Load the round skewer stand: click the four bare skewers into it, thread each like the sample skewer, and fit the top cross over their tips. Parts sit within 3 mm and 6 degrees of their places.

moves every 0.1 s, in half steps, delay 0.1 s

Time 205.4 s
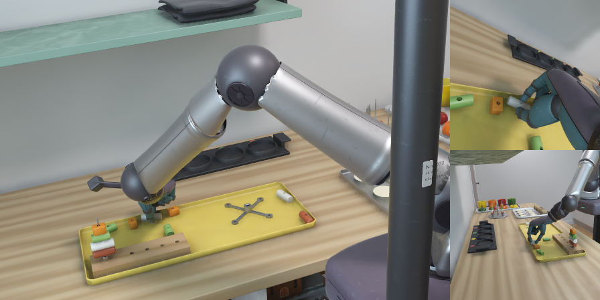C524 R441660529492596526510474596003t515534624i516560625m507544569r490541561l479540555e502560451

R538390538500490494500
R556382559501486492500
R570384573499484489500
R582394581499482489500
R589400585501482490500
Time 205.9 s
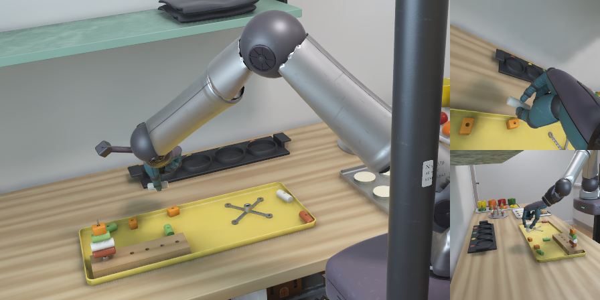C524 R448641536494596526503474597003t515534624i516560625m507544569r490541561l479540555e513548454

R596408590501482492500
R602414590501482492500
R606420591500482494500
R611426589502482494500t501504499i500497500
R616432588501482496500
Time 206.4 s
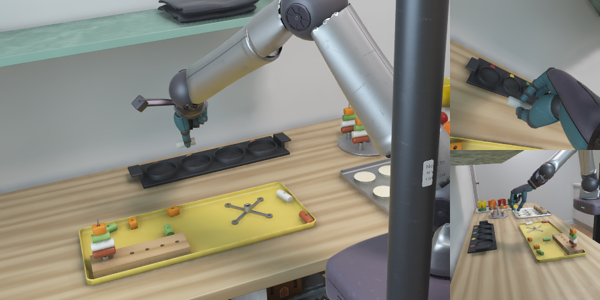C524 R466624553497597525490475596003t515534624i516560625m507544569r490541561l479540555e529537460

R620440588503482499500
R626448588503484499500
R629454586502484501500
R634462584500486500500
R637468581499486502500
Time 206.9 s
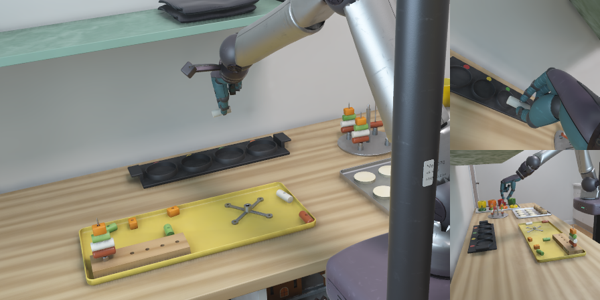C524 R489613570496597525478474594002t515534624i516560626m507544568r490541561l479540555e546532466

R640476580501486503500
R642482578501488504500
R645488577501490504500
R648494574501492504500
R649500572499494504500e636536555
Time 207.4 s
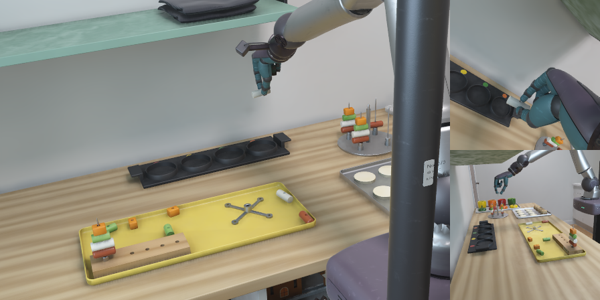C524 R515609586492597524471474592002t515534624i516560626m507544568r490541561l479540555e566532475

R649502572498494506500e634544552
R649508570e631554549
R650510568500498506500e622558544
R646514567500502506500e611564540
R646518567500504506500
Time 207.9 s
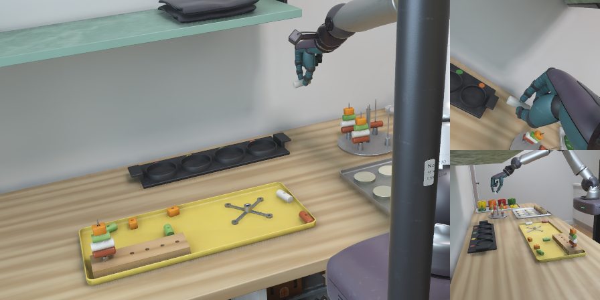C524 R542610599489597523468475591002t515534624i516560626m507544568r490541561l479540555e591540485

R644522566500506506500
R644526566498508506500
R643530564498510506500
R641534563498512506500
R637544562501514504500i501496498
